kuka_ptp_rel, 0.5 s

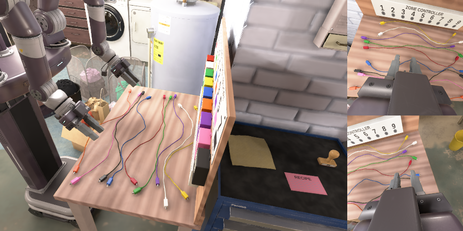R joints 0 20 47 117 -1 -50 0, 455 -190 221, 73 0 -68, 0 -100 0, 30. L joints 0 16 50 115 0 -49 0, 458 189 227, 73 0 -68, 0 -100 0, 30. Torso joints 843. Base. Camera 803 -668 769, -12 77 -63, 97 22 8

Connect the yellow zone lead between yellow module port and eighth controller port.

R: PTP_REL {A1 -0.02, A2 -0.32, A3 0.18, A4 0.41, A5 0.03, A6 -0.39, A7 -0.01}
L: PTP_REL {A1 0.02, A2 -0.33, A3 0.18, A4 0.42, A5 -0.03, A6 -0.38, A7 0.01}
SET_base({forward 130.6, left 23.5, turn_left 1.98})
